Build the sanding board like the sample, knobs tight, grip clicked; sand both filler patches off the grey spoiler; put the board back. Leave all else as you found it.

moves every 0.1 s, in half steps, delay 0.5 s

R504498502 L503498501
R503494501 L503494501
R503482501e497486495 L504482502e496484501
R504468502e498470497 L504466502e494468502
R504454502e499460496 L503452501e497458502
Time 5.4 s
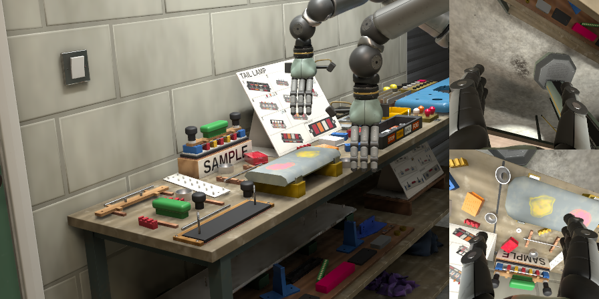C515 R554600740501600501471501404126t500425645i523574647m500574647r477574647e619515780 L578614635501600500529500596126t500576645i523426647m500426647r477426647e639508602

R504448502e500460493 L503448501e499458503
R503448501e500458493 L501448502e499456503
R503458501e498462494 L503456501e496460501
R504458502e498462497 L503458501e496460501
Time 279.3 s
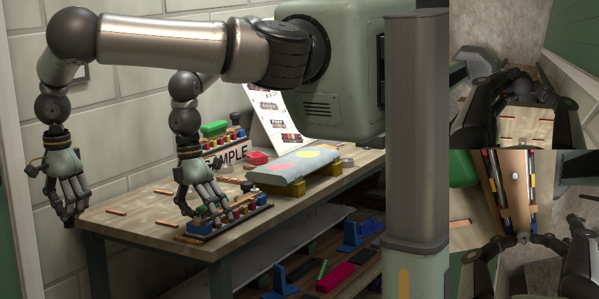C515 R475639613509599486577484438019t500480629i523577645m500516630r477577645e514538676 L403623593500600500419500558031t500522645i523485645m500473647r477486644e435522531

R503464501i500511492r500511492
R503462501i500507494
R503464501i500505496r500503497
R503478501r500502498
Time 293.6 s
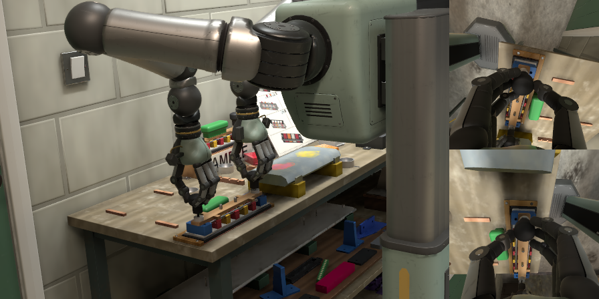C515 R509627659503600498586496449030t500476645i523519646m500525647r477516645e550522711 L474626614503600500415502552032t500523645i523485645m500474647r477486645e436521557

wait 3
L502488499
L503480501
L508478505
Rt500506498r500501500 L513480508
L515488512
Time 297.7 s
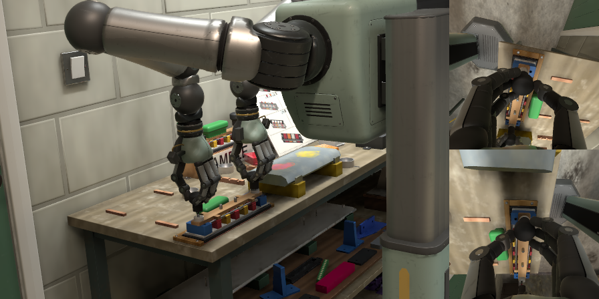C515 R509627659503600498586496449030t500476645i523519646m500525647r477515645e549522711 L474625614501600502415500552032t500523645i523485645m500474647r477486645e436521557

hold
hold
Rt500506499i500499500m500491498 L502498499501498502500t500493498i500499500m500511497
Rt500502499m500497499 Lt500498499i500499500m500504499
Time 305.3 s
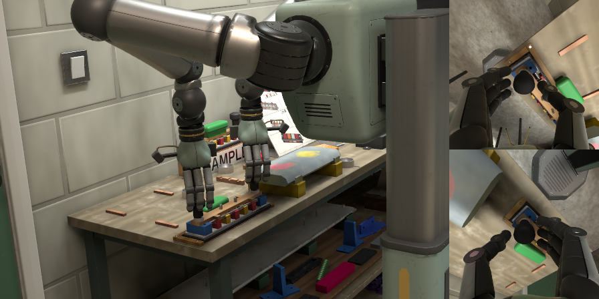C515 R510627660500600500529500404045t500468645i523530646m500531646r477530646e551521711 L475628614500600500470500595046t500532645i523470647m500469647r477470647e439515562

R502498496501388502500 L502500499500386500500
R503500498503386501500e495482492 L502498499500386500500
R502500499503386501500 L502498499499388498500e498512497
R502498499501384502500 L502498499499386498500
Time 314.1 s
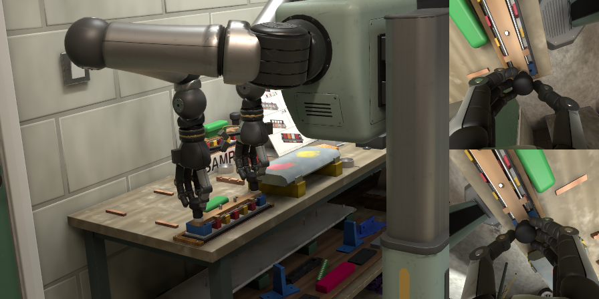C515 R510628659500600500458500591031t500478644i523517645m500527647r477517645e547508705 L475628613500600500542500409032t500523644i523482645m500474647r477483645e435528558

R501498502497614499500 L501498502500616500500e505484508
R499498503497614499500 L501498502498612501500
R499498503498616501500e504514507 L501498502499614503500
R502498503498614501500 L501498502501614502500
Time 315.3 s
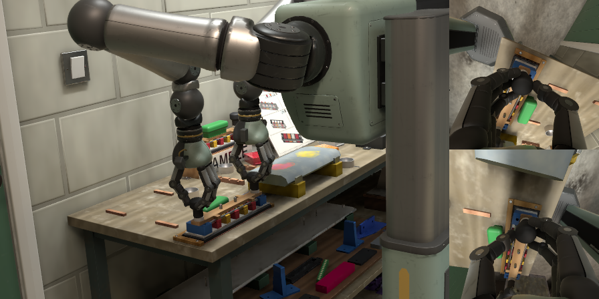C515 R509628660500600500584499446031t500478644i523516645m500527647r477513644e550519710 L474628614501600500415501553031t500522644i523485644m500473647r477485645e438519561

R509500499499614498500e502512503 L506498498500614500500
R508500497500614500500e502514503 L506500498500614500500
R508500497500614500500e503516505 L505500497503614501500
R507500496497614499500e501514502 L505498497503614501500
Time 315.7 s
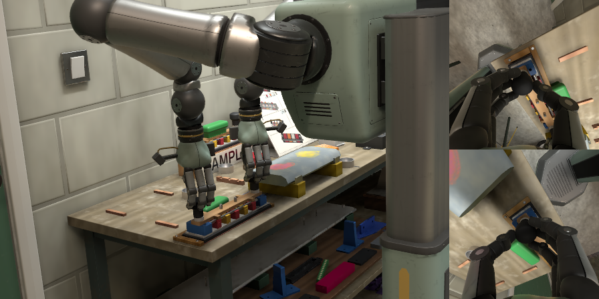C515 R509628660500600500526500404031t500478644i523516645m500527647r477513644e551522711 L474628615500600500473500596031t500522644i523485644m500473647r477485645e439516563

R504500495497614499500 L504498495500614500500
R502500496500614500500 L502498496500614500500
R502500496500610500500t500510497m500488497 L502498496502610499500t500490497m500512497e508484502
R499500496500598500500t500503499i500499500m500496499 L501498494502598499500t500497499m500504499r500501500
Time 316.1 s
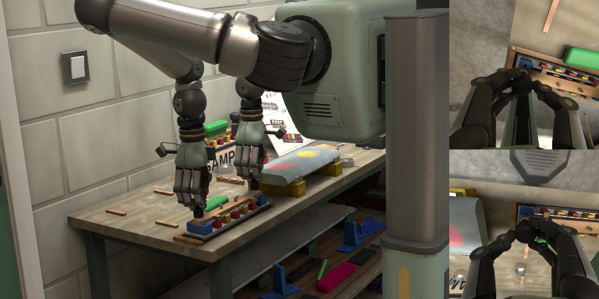C515 R510628660500600500445500416031t500478644i523516645m500527647r477513644e552524713 L475628615500600499554501584031t500522644i523485644m500473647r477485645e440512565

R499498496500578500500t500499500i500501500m500501500e492494495 L501498497502578499500t500501500m500499500r500499500
R498500497500544500500r500501500e490478492 L501500497500544500500i500499500
R499500498500516500500i500501500m500501500r500502500 L499498498500518500500t500501500i500498500m500499500r500498500
R499498498t500499500i500502500m500501500e499490498 L499498498
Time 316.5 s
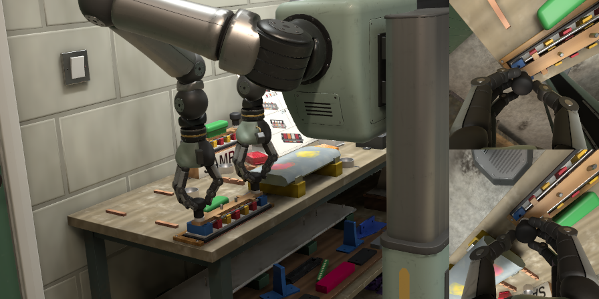C515 R511628660500600500401500485031t500478644i523516645m500527647r477513644e553528713 L476628614500600499599500515031t500522644i523485644m500473647r477485645e442509567

R497498499500494500500t500498500i500504500m500503500r500504500 L497498499500494500500t500503500i500496500m500497500r500496500
R497500499500468500500t500493500i500510501m500506500r500510501 L499500498500468500500t500507500i500490501m500494500r500490501
R499498498500440500500t500491500i500511501r500513502 L499500498500438500500t500509500i500488502m500495500r500489501
R500498500500414500500t500491500i500509501m500502500r500512502e497488495 L500498500500412500500t500507500i500490502m500498500r500490501
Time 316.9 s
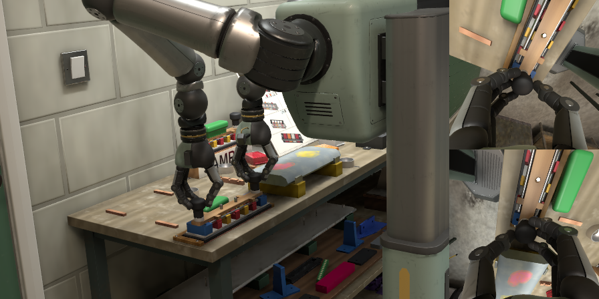C515 R511628660500600500405500532034t500476644i523517645m500528647r477513644e551527713 L475628614500600500595500469035t500524645i523485644m500472647r477484645e443506567

R502498499501396502500t500496500i500506501 L502498499500394500500t500503500i500493502m500501500r500494501
R502498499501388502500m500498500r500505501 L502498499500388500500m500502500e493516493
R503498498503386501500t500501500m500497499 L502500499500388500500m500503499
R502498499503386501500 L502498499500386500500i500499500m500502500
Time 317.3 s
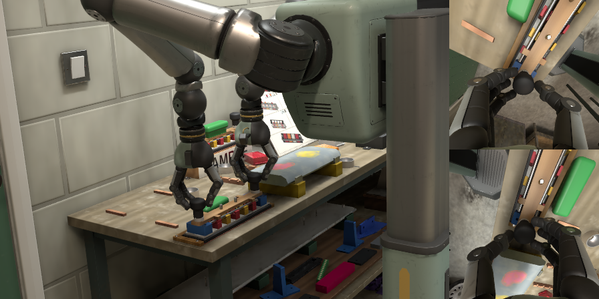C515 R510628660500600500401500516042t500472645i523523645m500532647r477519645e551525712 L475628614500600500599500483043t500528645i523479645m500468647r477478645e443507567

R502500499502388499500 L502498499500388500500m500501500e492518495
R502500499502386499500m500499500 L502500499500386500500
R501498497500386500500 L500500500500386500500e495514496
R502498499501386502500 L502500499500386500500
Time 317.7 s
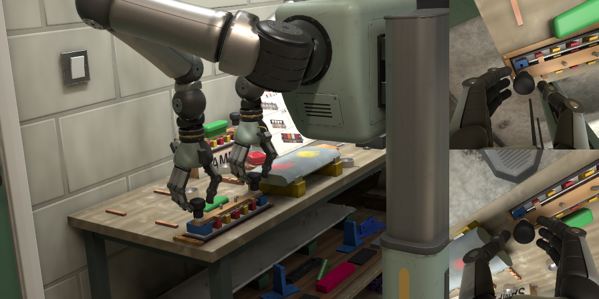C515 R510628660500600500418500443048t500467645i523530647m500533647r477529646e551523712 L475628614500600500582500557047t500533645i523470647m500468647r477470646e441510565

R502498499501388502500 L502498499500388500500
R502498499503386501500e494486494 L503498498499386498500e494516494
R502500499503386501500 L502498499499386498500
R502500499502386499500e492482491 L501498497500386500500
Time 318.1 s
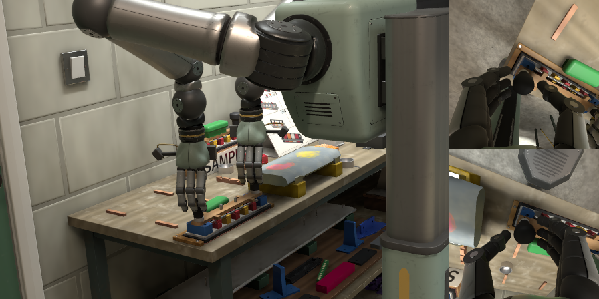C515 R510628660500600500488500401045t500468645i523530647m500531646r477530647e550521711 L475628614500600500511500599046t500533645i523470647m500469647r477470646e439514563

R501498497500388500500 L502500499500388500500
R502498499501386502500 L502500499500386500500e496516498
R503498498501386502500 L502498499500386500500
R503498498503384501500e493482490 L502498499500386500500
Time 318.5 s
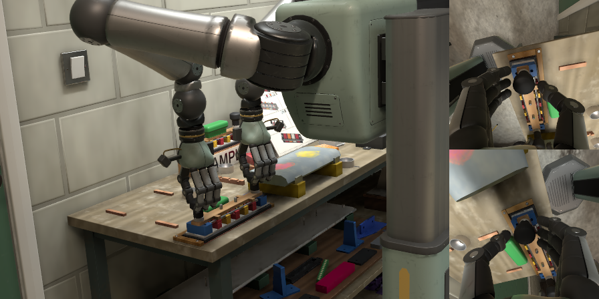C515 R510628660500600500567500425045t500468645i523530647m500530646r477530647e550518710 L475628614500600500433500574046t500533645i523470647m500469647r477470646e438517562

R502498499503386501500 L502500499499386498500
R502498499500388500500e495480489 L502498499499386498500e499512498
R501500497500388500500 L502498499500388500500
R502500499501388502500 L502498499500388500500
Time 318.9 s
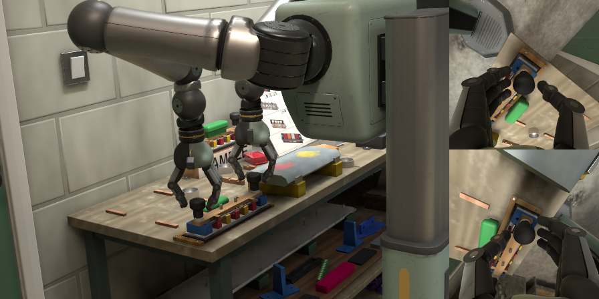C515 R510628660500600500599500511045t500468645i523530647m500530646r477530647e549514708 L475628614500600500401500489046t500533645i523470647m500469647r477470646e437521560

R502498499501386502500 L502500499500386500500e498516497
R502498499503386501500 L502500499500386500500
R503498498503388501500t500501500i500498500m500499500r500498500 L503498498500388500500t500499500i500502500m500502500r500502500e497512499
R505498497500404500500t500505500i500495500m500495500r500495500e496496498 L504498495500404500500t500495500i500506500m500506500r500505500
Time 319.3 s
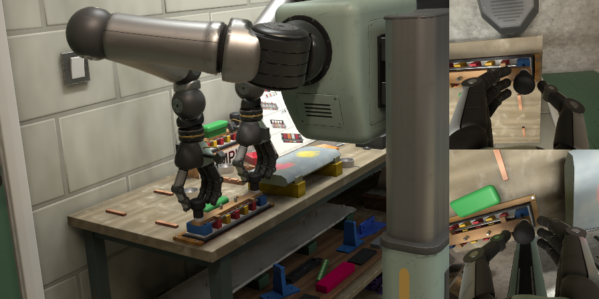C515 R510628660500600500566500575045t500468645i523530647m500530646r477530647e548511706 L475628614500600500434500425046t500533645i523470647m500469647r477470646e436524559

R504500495500422500500t500508500i500491500m500492500r500491500 L505498497500422500500t500492500i500509500m500509500r500508500
R505500497500454500500t500511500i500495500m500490500r500495500 L505500497499454498500t500489500i500505500m500505500r500505500
Rt500504500i500495500m500501500r500495500 Lt500495500i500505500m500501500r500505500
Rt500499500i500499500m500499500r500499500 Lt500500501i500501500m500502499r500501500
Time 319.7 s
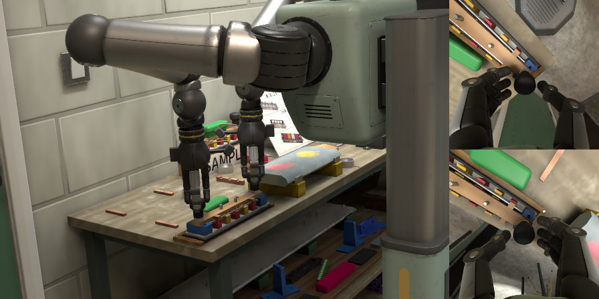C515 R510628660500600500488500599045t500468645i523530647m500530646r477530647e547508704 L475628614500600500512500401046t500533645i523470647m500469647r477470646e436527559

Rt500504498i500497499m500495498r500497499 Lt500495498i500503499m500506498r500502499
R500500500500506500500t500511496i500495498m500491498r500495498 L500500500501506502500t500489496i500505498m500509497r500505498
R499500498500530500500t500516495i500492498m500489498r500493498 L501500497501530502500t500484494i500508497m500511497r500507498
R501498497500560500500m500490498 L501498497500560500500e501488502
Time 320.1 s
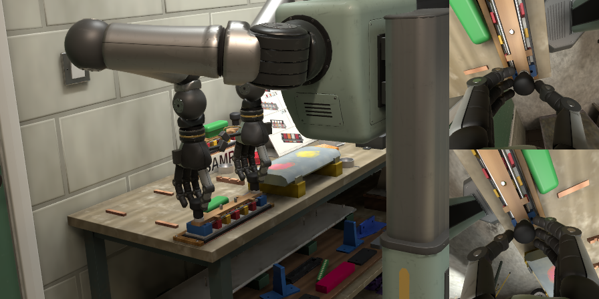C515 R511628659500600500444500583033t500474645i523523647m500526647r477523647e546507703 L475628614501600500556499417034t500526645i523477647m500474647r477477646e435529558

R499498498500588500500m500488497r500495499 L499498498500588500500m500513497r500504499
R499498498500604500500t500513496i500496499m500486497 L500498500500604500500t500487496i500502500m500515497r500503500
R500498500498612501500i500495499r500497500e507518510 L500498500500612500500e504486502
R498498501498614501500t500513496m500485496r500498500 L500498500500614500500
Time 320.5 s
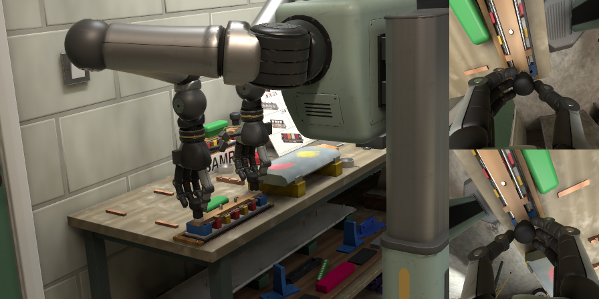C515 R510628659500600500448500585032t500476644i523519645m500526647r477520645e546507704 L475628614500600500552500415032t500524644i523481645m500474647r477480645e435529558

R499498503497614499500 L500498500501614502500
R499500503497614499500e505516508 L501498502501614502500t500486495i500502500m500516496r500503499e504484507
R501500502500614500500t500515495m500485496r500499500 L499498503498614501500
R502498503500612500500 L502498503498614501500
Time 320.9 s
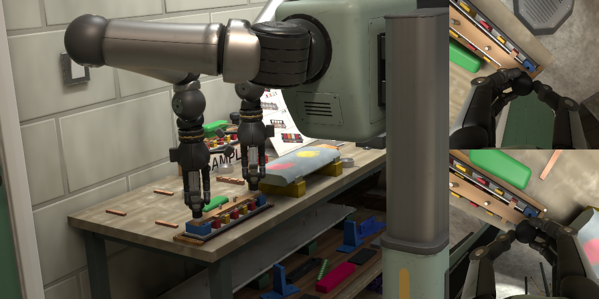C515 R510628659500600500512500599031t500478644i523517645m500527647r477514644e546510705 L475628613500600500488500401031t500522644i523486644m500474647r477484645e435527558

R502500503497612499500 L501498502501612502500e505486508
R504500502497614499500 L502498503501614502500
R505500504500616500500e505514508 L504498502501614502500
R507500503500614500500 L504498502500614500500
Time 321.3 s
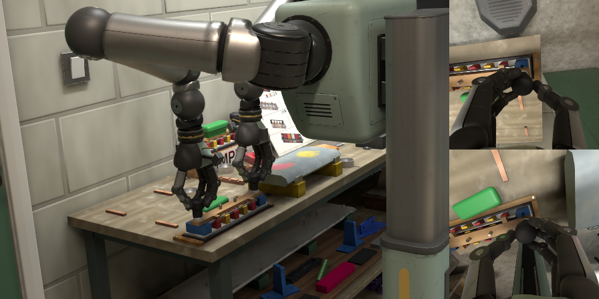C515 R509628659500600500588500547031t500478644i523516645m500526647r477513644e547514707 L474628614500600500412500453031t500522644i523487644m500473647r477484645e436523559

R507500503500612500500 L506498501500614500500e508480512
R508500502498614501500 L507498503501614502500
R508500502497614499500e507514507 L508498502501614502500
R510500501497614499500 L507498500501614502500
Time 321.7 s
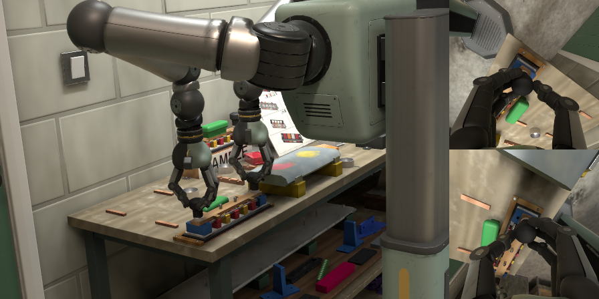C515 R509628660500600500597500475031t500478644i523516645m500526647r477512644e549517709 L474629614500600500403500524031t500522644i523488644m500474647r477484645e437521560

R509500499499614498500 L507500500501614502500
R509500499499614498500e503516505 L507500500501614502500e507486510
R508502497499614498500e503514505 L506500498500614500500
R507500496498614501500e501514502 L505498497502616499500t500486496m500517496r500504499
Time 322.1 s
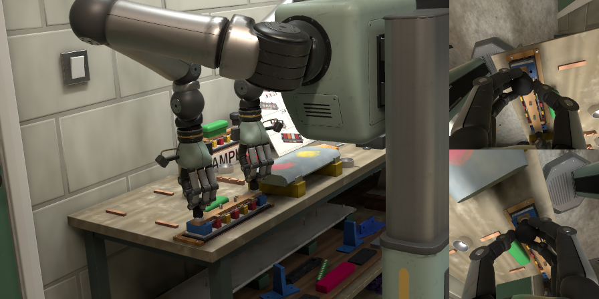C515 R509628660499600500546500411031t500478644i523516645m500527647r477512644e550520711 L474628615500600500454500589031t500522644i523488644m500473647r477484645e438517562

R507500496498614501500e502516503 L505498497502614499500
R504500495500614500500e501516504 L505498497503612501500
R502500496499614498500 L502498496501614502500
R501500494497612499500t500510497m500488497 L502500496500612500500t500490497m500514497r500503499e509480506
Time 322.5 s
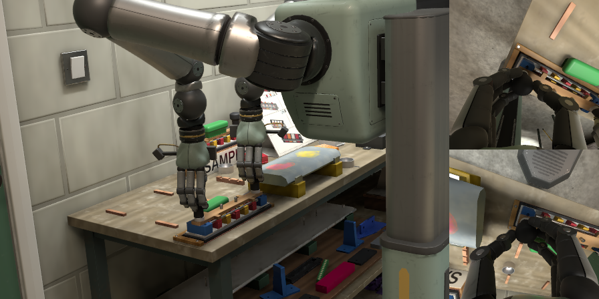C515 R510628661500600500465500406031t500479644i523516646m500527647r477512644e551523712 L475629615500600500535501594031t500522644i523488644m500473647r477484645e440514564

R499500496498598501500t500503499i500499499m500496499 L501500494500596500500t500496499m500505499r500501500
R499500496500578500500t500499500i500501500m500501500e498506501 L499498496502578499500t500501500m500499500r500499500
R499500498500546500500r500501500 L499500498500546500500i500499500
R497500499i500501500m500501500r500502500 L499500498500516500500t500501500i500498500m500499500r500499500
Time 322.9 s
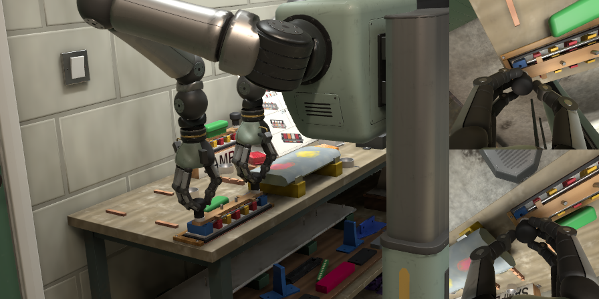C515 R511628660500600500406500465031t500479644i523516646m500527647r477512644e552526713 L476629614500600500593500536031t500522645i523488644m500473647r477484645e441510566

R497500499t500499500i500502500m500501500 L499498498m500499500r500498500
R497500499500494500500t500498500i500504500m500503500r500504500 L497498499500494500500t500502499i500496500m500497500r500496500
R497500499500468500500t500493500i500512501m500506500r500510501 L497500499500470500500t500507499i500490501m500494499r500489500
R499498498501440502500t500490500i500513501r500515502 L499500498500440500500t500509499i500486502r500488501
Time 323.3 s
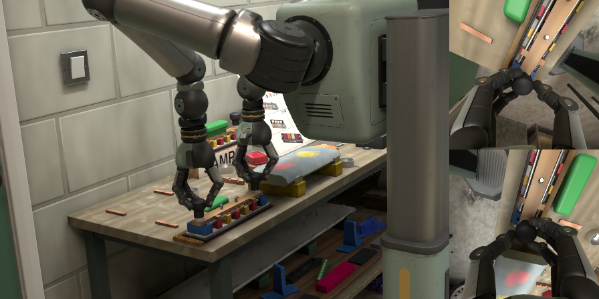C515 R511628660500600500404500529034t500477645i523517645m500528647r477512644e552529713 L476628614500600500596500471034t500524645i523488644m500472647r477484645e443507567

R501498497503414501500t500490500i500510501r500513502e492486495 L500498500500412500500t500509500i500487502m500497499
R502498499503396501500t500496500m500500499r500509501 L502498499500396500500t500504500m500501500
R502498499500388500500m500498499 L502500499500390500500t500500501i500495501r500497501e490518492
R502500499500388500500t500501500m500497499 L502500499500388500500m500503500
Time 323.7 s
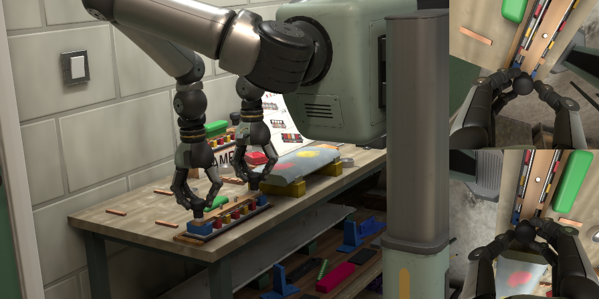C515 R510628660500600500404500528037t500475645i523519645m500530647r477515644e552529713 L475628614500600500596500473038t500526645i523485644m500470647r477481645e443506567

R502498499501386502500e496484493 L502498499500386500500e493516493
R502498499503386501500t500501500m500498500 L502498499500386500500t500499500
R502498499503386501500 L502500499500386500500
R501498497500386500500e497486495 L502500499500386500500e494516494
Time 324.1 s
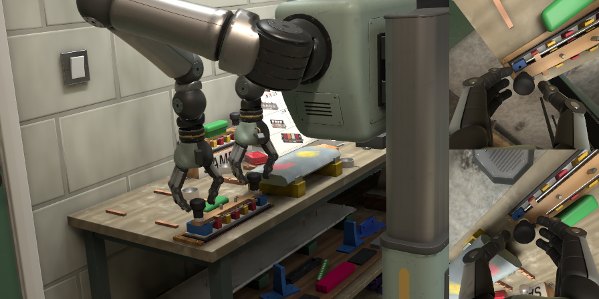C515 R510628660500600500408500462049t500466645i523530647m500534647r477529646e551527713 L475629614500600500592500538049t500534645i523472646m500467647r477471646e441509566

R502498499500388500500 L502498499500388500500
R502498499503388501500 L502498499500386500500
R503500498503388501500e493486493 L502498499500386500500e494516494
R503500498501386502500 L501500497499386498500
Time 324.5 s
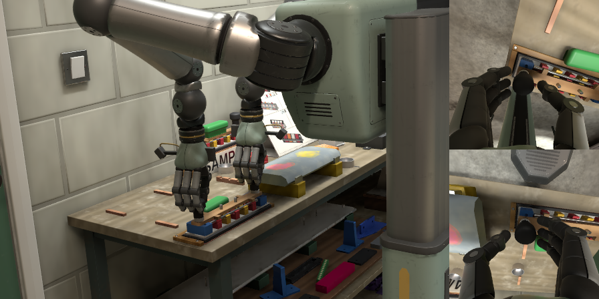C515 R510628660500600500468500405046t500467645i523530647m500531646r477530646e551524712 L475629614500600500532500595046t500532645i523470647m500469647r477470647e440513564

R501498497500384500500 L502500499499386498500
R502498499502386499500e493482493 L502498499500386500500e496514498
R502498499503386501500 L502498499500386500500
R502498499501386502500 L502498499500386500500
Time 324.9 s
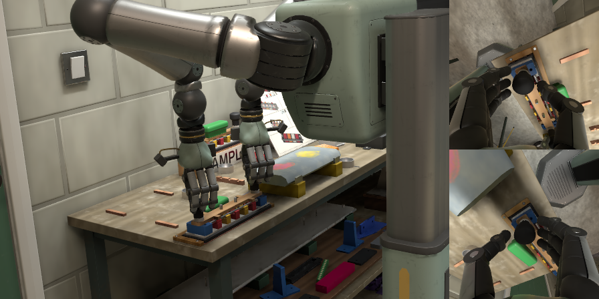C515 R510628660500600500549500413045t500467645i523530647m500531646r477530646e550521711 L475629614500600500450500587045t500532645i523470647m500469647r477470647e438517562

R502500499501386502500e496486493 L502500499500388500500e498514497
R502498499501386502500 L502500499500386500500
R502498499503388501500 L502498499500388500500
R501500497502386499500e493484490 L503498498499386498500e496514498
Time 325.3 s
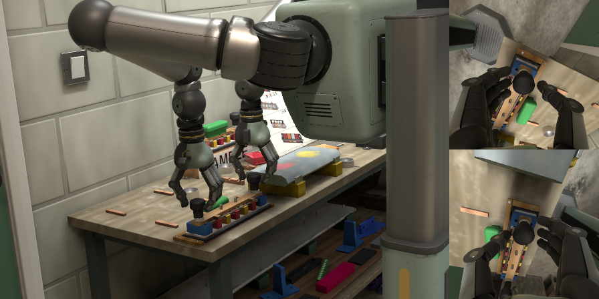C515 R510628660500600500598500479045t500467645i523530647m500531646r477530646e549518710 L475628614500600500402500520045t500532645i523470647m500469647r477470647e437520561

R502500499500386500500 L502498499499386498500
R502498499500388500500 L501498497500386500500
R503498498501386502500e492480488 L502500499500386500500e498514497
R502498499501388502500t500501500i500498500m500499500r500499500 L503500498500390500500t500498500i500502500m500502500r500502500
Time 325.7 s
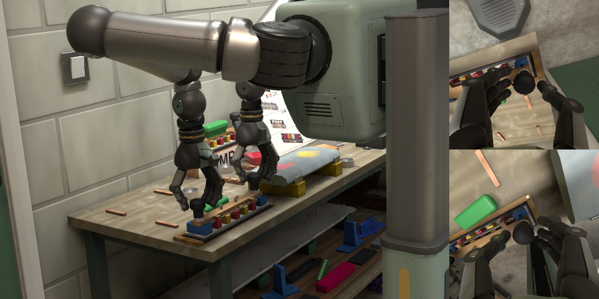C515 R510628660500600500581500559045t500467645i523530647m500531646r477530646e548514708 L475629614500600500420500440045t500532645i523470647m500469647r477470647e436523560

R503498498501404502500t500505500i500495500m500495500r500495500 L503498498500404500500t500494500i500505500m500505500r500506500
R504498495501422502500t500508500i500491500m500492500r500492500 L504498495500422500500t500491500i500509500m500508500r500509500
R504498495500456500500t500511500i500490500m500490500r500490500 L505498497500456500500t500495500i500505500m500510500r500505500
Rt500503500i500499500m500499500r500499500 Lt500495500i500505500m500505500r500506500
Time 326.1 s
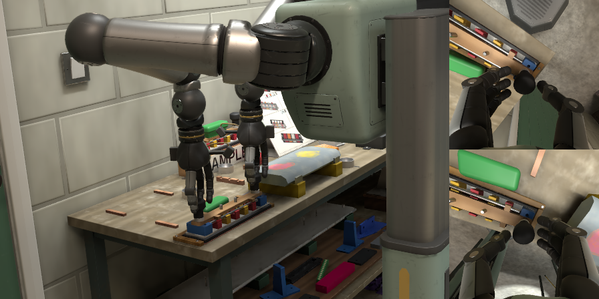C515 R510628660500600500509500600045t500467645i523530647m500531646r477530646e547511706 L475629614500600500492500400045t500532645i523470647m500469647r477470647e436527559

R501500497500498500500t500506498i500499499m500497499r500500499 Lt500497499i500501499m500501499r500502499
Rt500510496i500498499m500494498r500498499 L502500499t500490497i500504499m500504498r500504499
R502500499500506500500t500515494i500494498m500490497r500494498 L502500499500506500500t500484494i500507498m500509497r500507498
R502498499500534500500t500524489i500489496m500484495r500489496 L502498499500532500500t500474489i500512496m500515496r500512496e502490503
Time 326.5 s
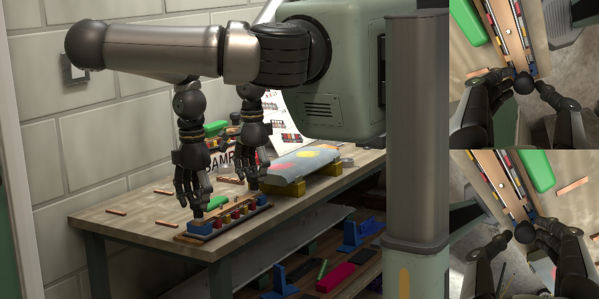C515 R510628659500600500447500585037t500472645i523525647m500527647r477525646e546507704 L475629614500600500554500416035t500527645i523476647m500474647r477476647e435529558

R499498498500564500500t500526488i500489496m500481494r500489496 L500498500500564500500t500469485i500514495m500520494r500514495
R499498498500592500500t500528487i500487496m500475492r500488496e502510506 L499498498500592500500m500524493
R500498500497610499500t500524489i500489497m500473492r500493499 L500498500500610500500t500471485i500509497m500528491r500511496
R500498500497618499500t500518493i500492498m500475493r500499501 L500498500500618500500i500507498m500529491e503484505
